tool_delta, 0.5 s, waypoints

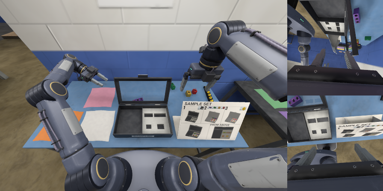R 242 319 324, 0 100 0, 100 0 0, 110. L -268 423 489, 81 53 -23, 21 10 97, 55. Base. Head 0 49. Camera 748, 0 75 66, 100 0 0

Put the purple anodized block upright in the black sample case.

R500500500 L525560511487481473500 B500500500 E500500
